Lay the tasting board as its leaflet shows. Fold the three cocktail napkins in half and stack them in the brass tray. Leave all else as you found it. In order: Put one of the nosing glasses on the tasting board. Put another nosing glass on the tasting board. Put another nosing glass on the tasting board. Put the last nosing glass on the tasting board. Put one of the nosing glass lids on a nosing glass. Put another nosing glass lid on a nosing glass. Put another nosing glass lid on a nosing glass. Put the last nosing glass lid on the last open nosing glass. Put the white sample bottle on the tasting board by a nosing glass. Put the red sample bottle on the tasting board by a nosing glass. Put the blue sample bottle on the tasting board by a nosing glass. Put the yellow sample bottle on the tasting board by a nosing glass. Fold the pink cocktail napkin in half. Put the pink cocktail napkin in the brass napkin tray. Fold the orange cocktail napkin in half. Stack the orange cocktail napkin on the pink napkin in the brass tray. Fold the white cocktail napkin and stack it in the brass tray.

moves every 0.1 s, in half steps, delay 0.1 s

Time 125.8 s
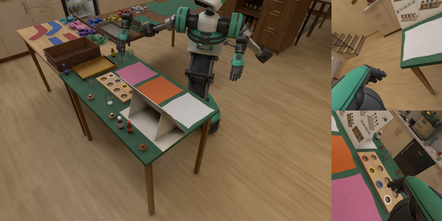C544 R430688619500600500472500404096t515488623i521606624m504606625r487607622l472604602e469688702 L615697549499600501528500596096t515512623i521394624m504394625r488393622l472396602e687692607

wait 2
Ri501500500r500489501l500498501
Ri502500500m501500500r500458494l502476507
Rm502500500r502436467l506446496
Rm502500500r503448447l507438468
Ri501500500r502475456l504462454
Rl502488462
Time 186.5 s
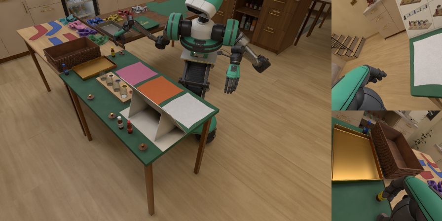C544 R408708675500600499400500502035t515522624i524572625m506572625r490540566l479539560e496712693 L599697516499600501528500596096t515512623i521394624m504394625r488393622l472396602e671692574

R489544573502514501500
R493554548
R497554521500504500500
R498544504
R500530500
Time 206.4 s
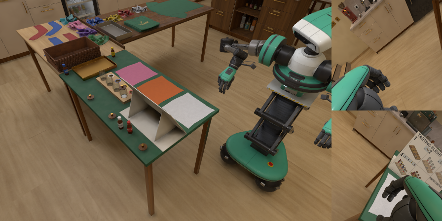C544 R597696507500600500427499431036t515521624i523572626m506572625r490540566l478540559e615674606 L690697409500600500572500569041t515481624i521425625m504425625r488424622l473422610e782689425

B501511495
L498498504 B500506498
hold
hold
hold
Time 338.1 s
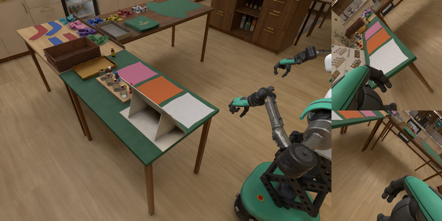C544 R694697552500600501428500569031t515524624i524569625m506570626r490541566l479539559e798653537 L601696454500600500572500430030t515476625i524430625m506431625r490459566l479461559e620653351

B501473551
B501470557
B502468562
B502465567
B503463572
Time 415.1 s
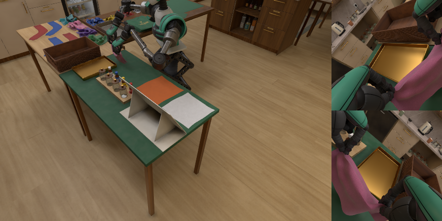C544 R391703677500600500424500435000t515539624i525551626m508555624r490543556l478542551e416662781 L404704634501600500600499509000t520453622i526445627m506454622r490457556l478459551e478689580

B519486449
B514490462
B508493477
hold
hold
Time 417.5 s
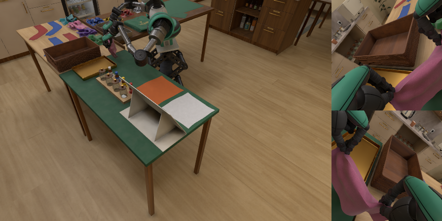C544 R383702694500600500414500449000t515539624i525551626m508555624r490543556l478542551e417662791 L387703649500600500600500492000t520453622i526445627m506454622r490457556l478459551e461688585

R511494450500510500500 L478494449500512500500
R511494441500512500500 L473494440500516500500
R512496435500512500500 L470496437500518500500
R513496431500514500500m497486493e468494424 L469498436500518500500
R514496429500514500500e471492422 L469498436500518500500
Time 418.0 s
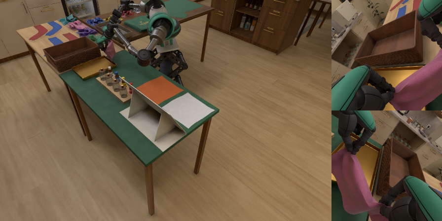C544 R386701677500600500409501459000t514540624i524550626m503554624r490543556l478542551e409662775 L380702633500600500597500477000t520453622i526445627m506454622r490457556l478459551e467685580

R514496429499516502500e476492417 L470496437500516500500
R514500429500516500500t506532483m503490494e480496417 L472496438500516500500
R514500429500516500500 L471498440499516502500
R513498426500516500500 L470498441499518502500
R515498427499516502500m501489494 L473498445500518500500t500472484
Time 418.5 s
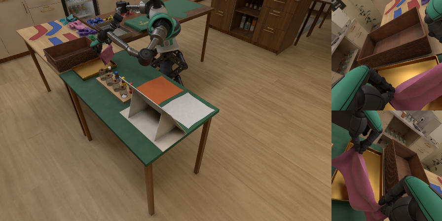C544 R389701661500600500404500471000t514543623i525550626m505552623r490543556l478542551e405661753 L373702619500600500593500464000t520453622i526445627m506454622r490457556l478459551e468683578

R514498429499516502500m500488493 L475498446500516500500
R514500429500516500500 L476500448500516500500
R514500429500516500500t505532483i492481491e512492415 L476500448500516500500
R515502427500518500500e517484413 L478502449500516500500
R514504429500518500500e523472416 L479502452500516500500
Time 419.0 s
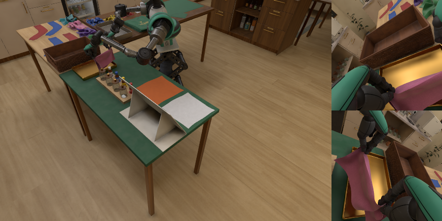C544 R392701642500600501401500486000t516543623i527550626m508553624r490543556l478542551e407659731 L367702605500600500587500451000t520452622i526445627m506454622r490457556l478459551e465681579

R516508430500518500500i491481491e528478418 L481506453500516500500
R513506431499518502500e534490421 L481506456499516502500
R513510435497516501500e536502422 L483512461500514500500
R511514441497514501500 L483514465500512500500
R508522460500510500500 L487518476500508500500
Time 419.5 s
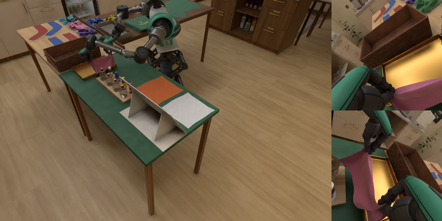C544 R395704625500600500400500501000t516543624i526550626m508553624r490543556l478542551e416657711 L363705594500600501580500440000t520452622i526445627m506454622r490457556l478459551e460680581

R505526476500506500500 L494524486499506502500
R503522488 L498522495
R503516495 L498514499
L498506499
hold
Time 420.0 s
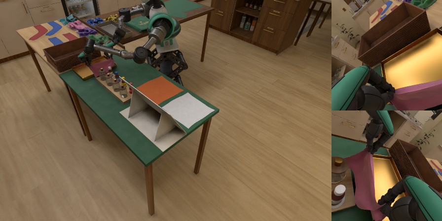C544 R396708622500600500400500504000t516543624i526551626m508553624r490543556l478542551e419659707 L362709592500600501579501438000t520452622i526445627m506454622r490457556l478459551e460682582

L500500500
hold
hold
hold
hold
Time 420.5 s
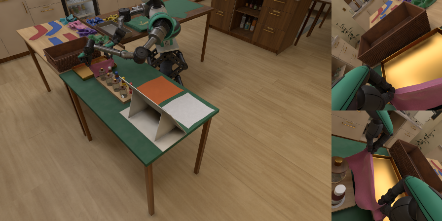C544 R396708622500600500400500504000t516543624i526551626m508553624r490543556l478542551e419659707 L361709592500600500579501438000t520452622i526445627m506454622r490457556l478459551e460682582

hold
R499502502 L498500504498500499500
R496504505500502500500 L497502507
R491506509 L492504512
R487508514 L489508514
R483510521 L483510521
R478510527500502500500 L479510525
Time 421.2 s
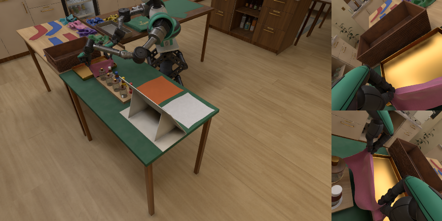C544 R394710624500600500400500505000t516543624i526551626m508553624r490543556l478542551e417660709 L360711595500600500579500438000t520452622i526445627m506454622r490457556l478459551e457682584

R474510532500504500500 L474510532
R471512533500504500500 L471512533
R471512533500504500500 L468512534
R471512533500504500500e485500531 L469512532
R471514533500504500500 L471514533
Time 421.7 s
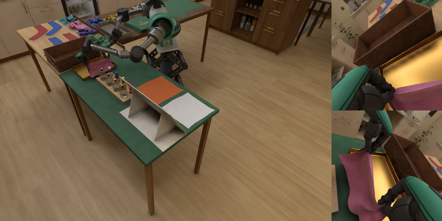C544 R387713631500600500400500508000t516543624i526551626m508553624r490543556l478542551e413662716 L353714602500600500579500438000t520452622i526445627m506454622r490457556l478459551e451683589

R471516533500504500500 L472518531
R473522534500504500500 L472520531
R475522530500504500500 L472522531
R475526528500504500500 L475524530
R475528528500504500500e494530522 L476526526
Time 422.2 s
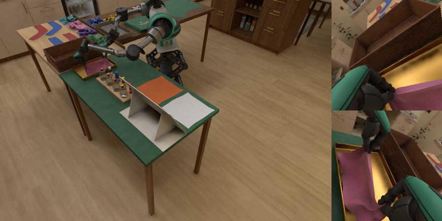C544 R380718639500600500401500511000t516543624i526550626m508553624r490543556l478542551e410664723 L345719610500600499579499438000t520452622i526445627m506454622r490457556l478459551e444683596

R479528525500504500500e497532521 L478526523
R480526524500504500500 L479526521
R485520517 L482522518
R489518514500502500500 L489518514
R492512507 L491510509
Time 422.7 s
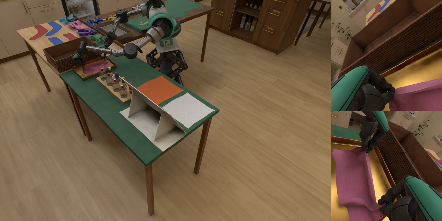C544 R375725645500600500401500514000t515543624i526550626m508553624r490543556l478542551e410669727 L340726616500600499579499438000t520452622i526445627m506454622r490457556l478459551e440684601

R496508505 L496506505
hold
R501500503
hold
hold
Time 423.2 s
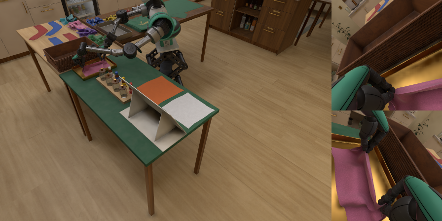C544 R374726646500600500401500514000t515543624i526550626m508553624r490543556l478542551e410670727 L339727617500600499579499438000t520452622i526445627m506454622r490457556l478459551e440684602

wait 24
R499502502 L497502501503500499500
R496504505 L496504505
R491510509502502501500 L490510511502502501500
R489516514e499516511 L487516514
R484522519e501528516 L483522516
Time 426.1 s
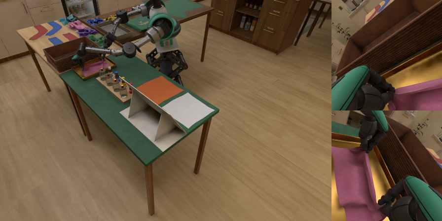C544 R372728647500600500401500515000t515543624i526550626m508553624r490543556l478542551e409671728 L338729618500600501578500438000t520452622i526445627m506454622r490457556l478459551e438684605

R483524521 L482524518
R484522519 L482520518
R488520516 L483518516
R491516514 L488514512
R496510509 L493510505
